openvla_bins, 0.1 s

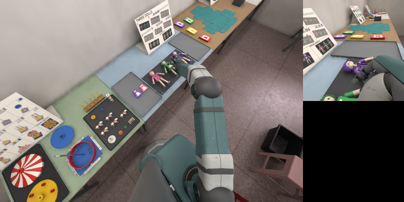R 161 -330 915, -53 -15 84, 70 -64 32, 33, tips 15 13 125, 15 80 125, 7 43 74. Base. Head 53 66. Camera 1601, 0 -41 -91

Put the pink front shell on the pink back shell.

124 130 127 128 130 121 119 128 119 128 129 137 128 128 128 128 128 128 128 128 128
